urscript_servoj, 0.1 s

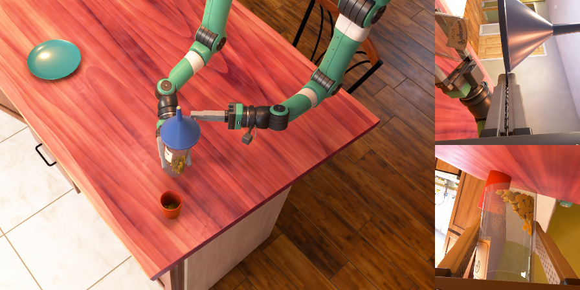R joints 10 4 81 75 -49 -97, 462 -101 90, 75 61 -25, -66 72 -21, 68. L joints -18 -1 106 74 -47 -158, 359 -98 220, 45 -89 -3, 2 -3 100, 1. Torso joints 421. Base. Camera 1049 264 1355, -48 -19 -86, -47 88 6
servoj([0.1787, 0.0644, 1.4156, 1.3145, -0.8634, -1.6889]) # right
rq_move(39) # right
servoj([-0.3156, -0.0239, 1.8429, 1.2887, -0.8282, -2.7648]) # left
rq_move(251) # left
set_torso([0.421])
set_base([0.000, 0.000, 0.0000])

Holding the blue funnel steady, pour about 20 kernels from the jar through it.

rq_move(70) # right
servoj([-0.3185, -0.0220, 1.8416, 1.2876, -0.8257, -2.7619]) # left
rq_move(255) # left
set_base([0.000, 0.000, 0.0001])
